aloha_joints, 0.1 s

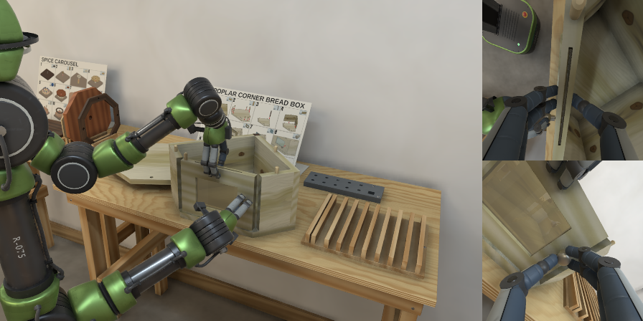R joints 16 -6 114 44 -73 -17, 610 -218 96, 96 27 -1, 15 -48 87, 11, tips 0 -15 144, 12 13 146, -12 14 146. L joints -37 44 81 -31 -97 -138, 620 -117 165, 0 0 -100, 96 28 0, 13, tips 0 17 145, 12 -13 146, -12 -13 146. Torso joints 603. Base. Camera -91 -815 654, 69 59 -42, 66 -75 2
[-0.649, 0.760, 1.411, -0.548, -1.687, -2.409, 0.11, 0.000, 0.017, 0.145, 0.012, -0.013, 0.146, -0.012, -0.013, 0.146, 0.274, -0.108, 1.981, 0.775, -1.276, -0.296, 0.09, 0.000, -0.015, 0.144, 0.012, 0.013, 0.146, -0.012, 0.014, 0.146, 0.603, 0.000, 0.000, 0.000]

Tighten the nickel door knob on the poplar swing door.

[-0.649, 0.760, 1.412, -0.548, -1.688, -2.410, 0.00, 0.000, 0.002, 0.139, 0.012, 0.001, 0.140, -0.012, -0.001, 0.140, 0.354, -0.072, 1.845, 1.275, -1.369, 0.000, 0.00, 0.000, -0.002, 0.139, 0.012, 0.001, 0.141, -0.012, 0.001, 0.141, 0.603, 0.000, 0.000, 0.000]
